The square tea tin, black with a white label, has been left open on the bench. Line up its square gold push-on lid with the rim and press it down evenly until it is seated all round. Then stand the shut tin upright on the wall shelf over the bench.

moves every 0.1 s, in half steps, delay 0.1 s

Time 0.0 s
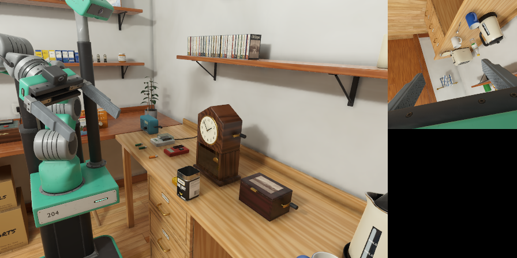C518 R452538372580550466545487588110e374525472

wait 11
R515512514512506495500
R529524530525512492500
R545536548538520488500
R553546560549524486500
R555554571555528486500
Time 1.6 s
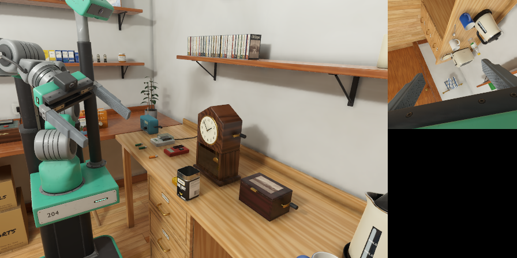C518 R458542378580551468551470580110e373526476

R553556576556530488500
R499498498500500500500
hold
hold
hold
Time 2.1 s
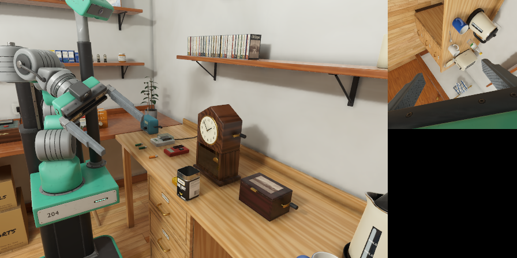C518 R462547382580552470555456571110e371527479

hold
R500500500
hold
hold
R500500500
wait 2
R511510512513504502500
R522520526528510505500
R499500498500500500500
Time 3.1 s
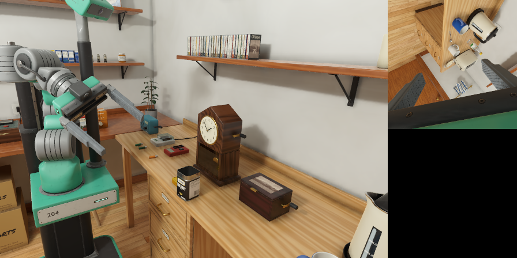C518 R462547382580552470555456571110e371527479

hold
hold
hold
hold
R507506508512504505500
R512516516526510512500
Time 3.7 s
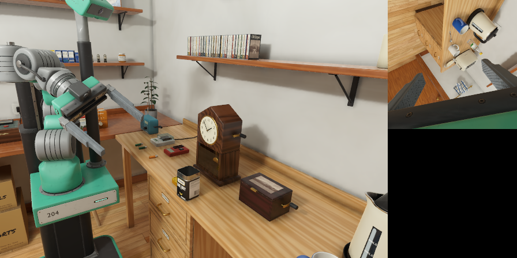C518 R462547382579553470556456570110e371527479

R517526528537516518500
R517532538545522521500
R515536548551528524500
R512540553549532526500
R508540560548536527500
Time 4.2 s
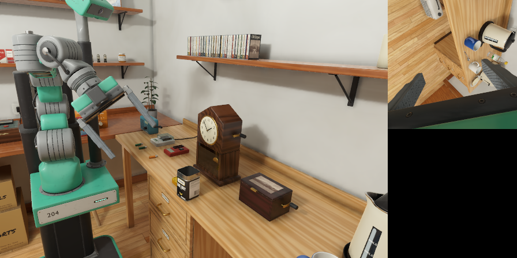C518 R466555392563575481575446537110e372523473

R504542565547540526500
R498544571542544527500
R495546576541546528500
R494548580537548526500
R493550583532552528500
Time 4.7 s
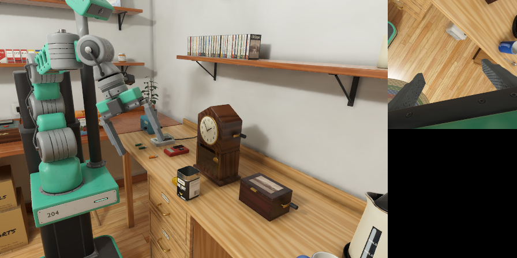C518 R467565409540591494591459490110e373519468

R490552591528554526500
R490554594524556524500
R490556594518556524500
R491556593514558522500
R494556590509556519500
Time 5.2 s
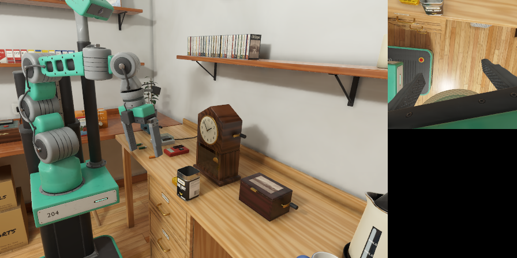C518 R464581435515599502575490434110e371519469

R496556592505556517500
R498558592501556513500
R501558589498556510500
R507558584494556505500
R512560583490558501500
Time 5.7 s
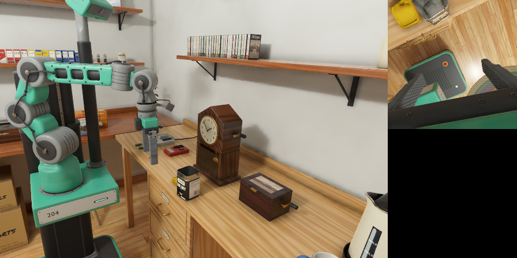C518 R463594456504600500537498407110e369522468

R518560580488558495500
R523562581486558491500
R532562576484558485500
R537562572484558479500
R543560566483556472500
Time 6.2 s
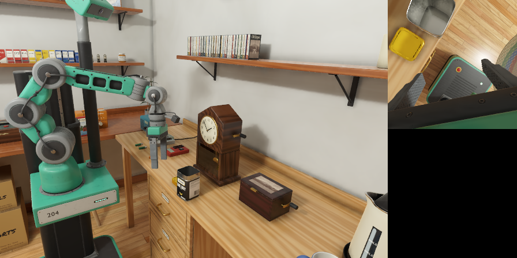C518 R469611478505599485483486402110e378523469

R549558561482556468500
R555554556484552464500
R558554550486550459500
R558548542487546458500
R553542533490538461500
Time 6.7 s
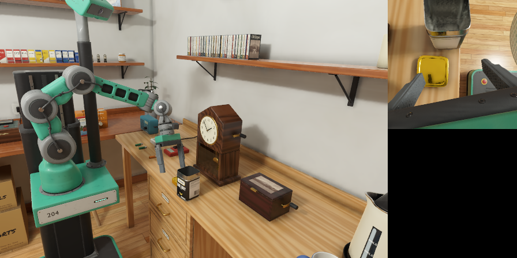C518 R483627495521590462430487430110e395530482

R544530523492528467500
R532520515494518476500
R519510507498508486500
hold
hold
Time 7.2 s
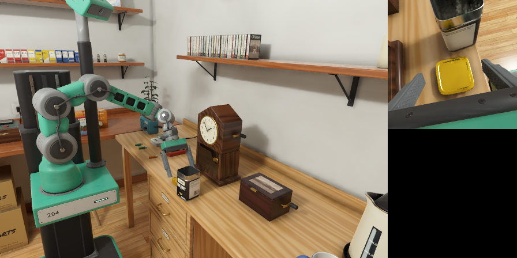C518 R491633499532582452416500445110e403538494

R500498500500500500500
hold
R500500500
R499504498501500502490
R500514497
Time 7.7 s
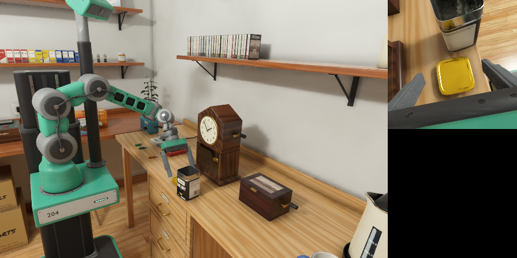C518 R491633499532582452416500445110e403538494

R500526497500500500488
R502532496
R503530495
R505526493
R505522493
